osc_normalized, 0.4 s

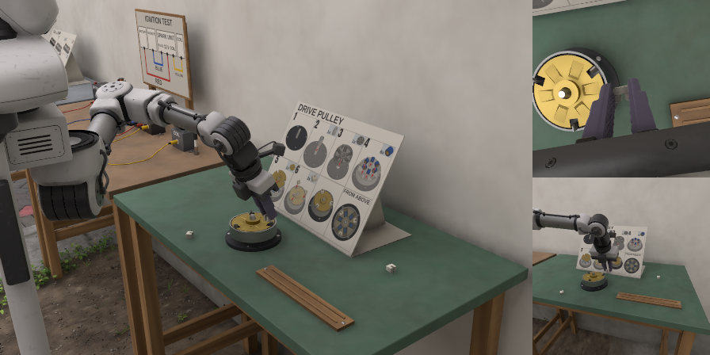R 661 -7 105, 40 7 -91, 17 -99 -1, 16. Base. Camera 104 -1110 676, 42 83 -37, 89 -46 -4

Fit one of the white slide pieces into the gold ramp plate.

[-0.239, 0.384, -0.055, -0.001, 0.001, -0.047, 0.88, 0.000, 0.000, 0.000]
